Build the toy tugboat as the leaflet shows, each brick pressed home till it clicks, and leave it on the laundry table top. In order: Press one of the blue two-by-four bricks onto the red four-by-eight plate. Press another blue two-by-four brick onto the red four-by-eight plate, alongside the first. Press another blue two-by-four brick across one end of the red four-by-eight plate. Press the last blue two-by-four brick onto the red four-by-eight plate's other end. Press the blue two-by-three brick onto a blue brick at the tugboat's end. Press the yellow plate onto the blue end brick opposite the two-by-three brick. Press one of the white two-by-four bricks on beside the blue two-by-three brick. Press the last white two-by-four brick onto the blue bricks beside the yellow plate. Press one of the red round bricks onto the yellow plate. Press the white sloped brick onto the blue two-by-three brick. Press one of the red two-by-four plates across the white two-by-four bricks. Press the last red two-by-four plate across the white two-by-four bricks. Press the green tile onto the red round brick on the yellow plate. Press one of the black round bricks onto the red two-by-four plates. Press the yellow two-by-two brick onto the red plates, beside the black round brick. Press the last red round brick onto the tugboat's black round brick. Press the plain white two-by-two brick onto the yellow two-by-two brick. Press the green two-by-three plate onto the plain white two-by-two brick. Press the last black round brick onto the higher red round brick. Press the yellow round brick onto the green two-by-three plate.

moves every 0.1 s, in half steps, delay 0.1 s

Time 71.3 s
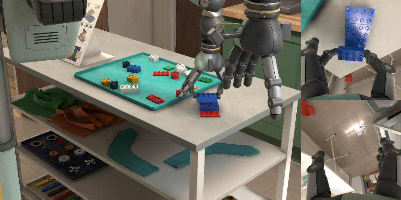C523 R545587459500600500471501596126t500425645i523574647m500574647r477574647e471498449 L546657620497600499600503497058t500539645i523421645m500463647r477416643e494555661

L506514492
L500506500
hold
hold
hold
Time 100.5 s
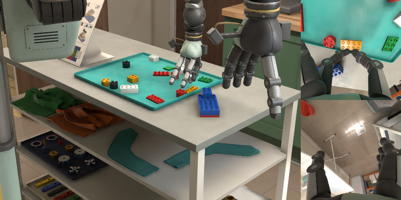C523 R545587459500600500471501596126t500425645i523574647m500574647r477574647e471498449 L536659666500600500558500581003t500511645i523398630m500490647r477399631e477546686

hold
L496510502
L496520502
L496526500500500498500
L498524500
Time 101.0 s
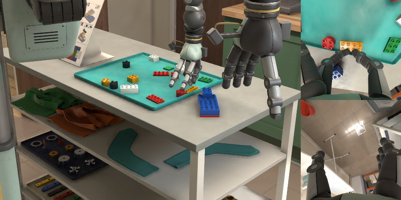C523 R545587459500600500471501596126t500425645i523574647m500574647r477574647e471498449 L536662666500600500558500581003t500511645i523398630m500490647r477399631e477549686

L498518502
L498512502
L498508500
L498510502
L496510510
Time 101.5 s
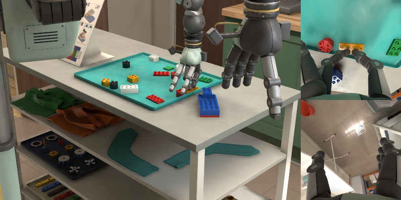C523 R545587459500600500471501596126t500425645i523574647m500574647r477574647e471498449 L536665666500600500558500581002t500512645i523398630m500492646r477399631e477551686

L493510520
L489510529500500500500e489516515
L487508531m500498502e485520517
L487506529
L489502521m500496502
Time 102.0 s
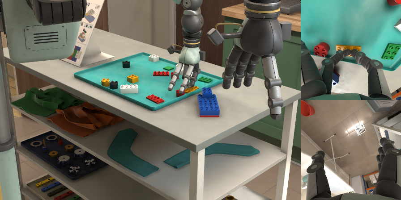C523 R545587460500600499471501596126t500425645i523574647m500574647r477574647e472498450 L535666671501600499559500581000t500509644i523398630m500493646r477399631e474553689

L491490514t500503501m500495502
L494478506t500504501
L498470502t500502501m500498501
L496474502m500501499
L496484500
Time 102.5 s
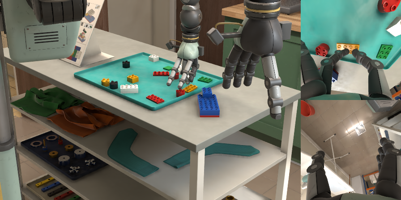C523 R545587460500600500471501596126t500425645i523574647m500574647r477574647e471498450 L534661673501600500558500581005t500512645i523398630m500489647r477399631e472550691

Lt500499500
L498498502
hold
hold
hold
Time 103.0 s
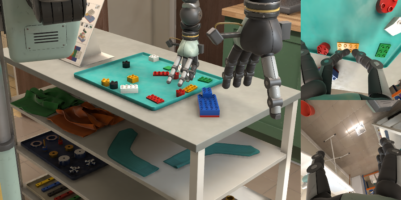C523 R545587460500600500471501596126t500425645i523574647m500574647r477574647e471498449 L534660673500600500558500581003t500511645i523398630m500490646r477399631e472549691

Lt500503501m500497502
Lt500519505m500482505
Lt500541506m500459506
Lt500552501m500445500
Lt500548496m500453495
Lt500531494
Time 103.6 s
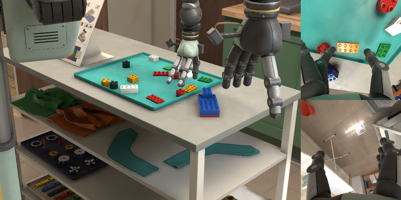C523 R545587460500600500471501596126t500425645i523574647m500574647r477574647e471498449 L534660673500600500558500581102t500557650i523398630m500438651r477399631e472549691

Lt500518495
hold
Lt500505498
L498498500498488500500t500499499i500499499m500503500r500498498
L500500500496466502500t500495499m500506500
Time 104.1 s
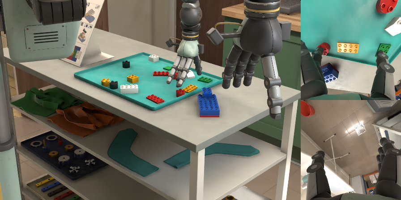C523 R545587459500600500471501596126t500425645i523574647m500574647r477574647e471498449 L534660673500600499556500583126t500574646i523398630m500427647r477399631e472550691

L502500502496450502500t500491499m500509499
L502500502496446502500t500490499m500510499r500498498
L500500502494444502500t500491499m500510499
L500500502494444500500t500492500m500510500
L498500502494442500500t500493500m500511500e494508506
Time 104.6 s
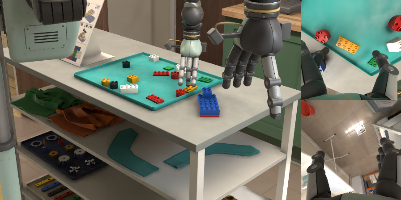C523 R545587459500600500471501596126t500425645i523574647m500574647r477574647e471498449 L535661673500600494508506599100t500561645i523399631m500443646r477400631e471554692

L498498502494444500500t500494500m500511500
L500498502496444498500t500493500m500512498
L500500502496444498500t500493500m500511494
L500500502494444498500t500492499m500511489
L500500502494444496500t500492499m500511486
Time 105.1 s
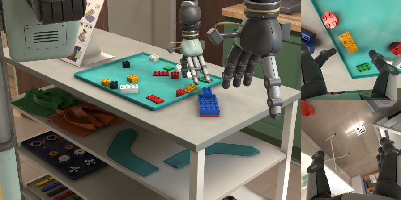C523 R545587460500600500471501596126t500425645i523574647m500574647r477574647e471498449 L536661674505599490457511589072t500552645i523399631m500461641r477400631e467557695

L498500502496444496500t500491496m500510490
L498500500496444496500t500491493m500504495
L500500500496444496500t500491490m500503499
L500500500496446494500t500490487
L500498500498458496500t500490490
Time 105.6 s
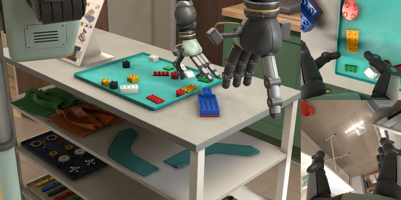C523 R545587460500600500471501596126t500425645i523574647m500574647r477574647e471498449 L536661674514599491418517555048t500537635i523399631m500471631r477400631e460562699

Lt500494498i500499499m500505498r500498498
L498498500500496500500t500494503i500501501m500515494r500501500
Lt500504502i500498498m500499500r500497498
Lt500501498i500498498m500495502
L498506502t500500497
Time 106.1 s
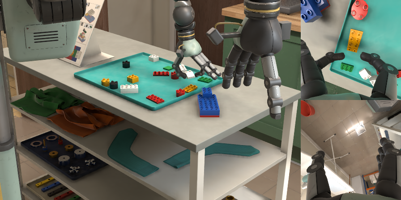C523 R545587460500600500471501596126t500425645i523574647m500574647r477574647e472498449 L536661674515599492414517547039t500532631i523399631m500475630r477401632e460562699

L496518502500500498500i500497497m500497501
L496528502e506508496
L496534502t500499499r500498498
L498532502
L496526500
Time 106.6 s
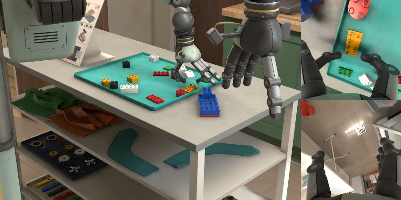C523 R545587460500600499471501596126t500425645i523574647m500574647r477574647e471498450 L536668674516598492414518547041t500530629i523400631m500472631r477399631e461565698

L496516500
L498512500r500497497
L498508500
Lt500500501
hold
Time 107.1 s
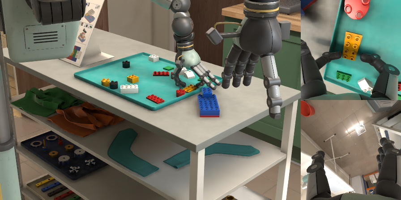C523 R545587459500600500471501596126t500425645i523574647m500574647r477574647e472498450 L536671674516598492414517547040t500530628i523400631m500472631r477399631e461566698

hold
Lt500497501i500498498m500504500r500498498
Lt500496501m500505500
Lt500496501m500505500
Lt500497501m500505500
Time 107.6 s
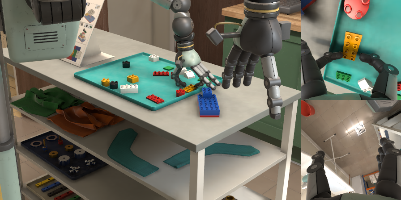C523 R545587460500600500471501596126t500425645i523574647m500574647r477574647e472498450 L536671674515599492414517547033t500527628i523400632m500476631r477400631e461566698

Lt500497501m500504500
Lt500497501
Lt500497501
Lt500497501
Lt500500501m500503499r500498498
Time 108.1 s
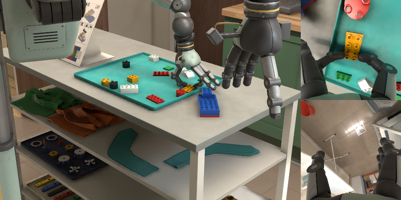C523 R545587459500600500471501596126t500425645i523574647m500574647r477574647e472498450 L536671674515599492414517547026t500524628i523400632m500480631r477400632e461566698

Lt500499500i500501500m500506498r500501501
Li500504503r500504503
Lt500498500i500505504m500507498r500505504
Li500503502r500505504
Li500501501r500506504
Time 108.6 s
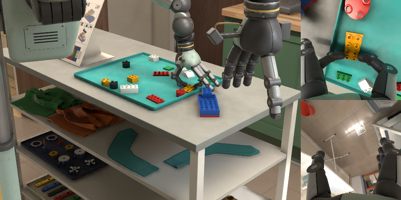C523 R545587459500600500471501596126t500425645i523574647m500574647r477574647e472498450 L536671674515598492414517547026t500524628i523408638m500480631r477405636e461566698

Lm500506497
L498500500
L498492500i500499499r500504503
L498482500r500505503
L498472498
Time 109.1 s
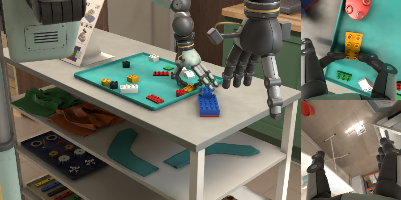C523 R545587460500600500471501596126t500425645i523574647m500574647r477574647e472498450 L536669674516598492414518547025t500524629i523410640m500482630r477412640e461566698

L499460486500506500500t500497499m500504499r500500499
L506448466500514502500i500496497r500499499
L515448437502528504500i500494496m500503499
L522462415504546506500t500498499i500493495m500502499r500497498e562476457
L523476403506558508500i500493495r500495497e573474440
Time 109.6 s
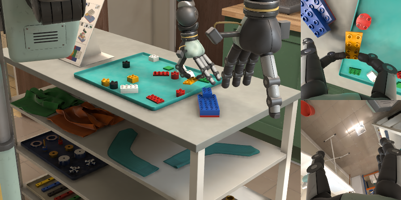C523 R545586460500600499471501596126t500425645i523574647m500574647r477574647e471498450 L539658662511599490425515565025t500524629i523408638m500482631r477413640e468560694

L525484397508562508500i500494495r500494496
L523488397508560506500i500495496m500501500r500494496
L521490399508558504500i500495496r500495496
L523490401508558504500t500499500r500495497
L521496397508560504500i500496496r500496497
